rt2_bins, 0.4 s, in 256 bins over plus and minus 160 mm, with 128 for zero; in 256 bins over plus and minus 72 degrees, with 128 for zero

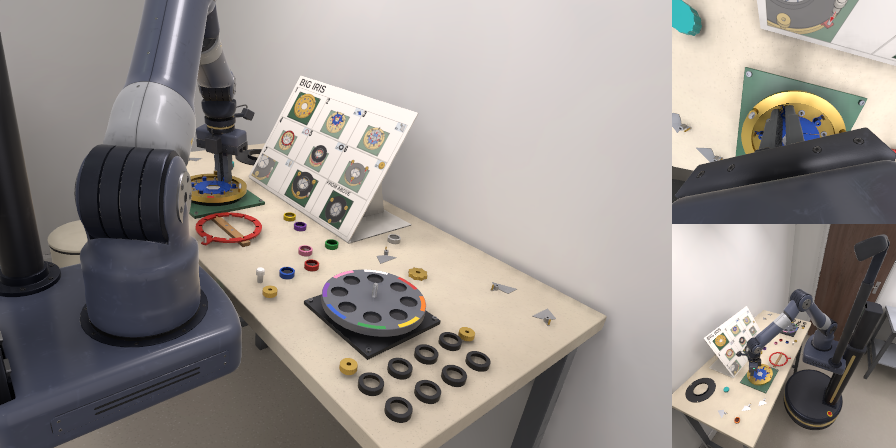R 404 449 40, 10 6 -99, 51 -86 0, 8. Base. Camera -108 -571 468, 59 68 -43, 78 -62 9

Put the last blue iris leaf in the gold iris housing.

0 128 128 128 128 128 128 202 128 128 128
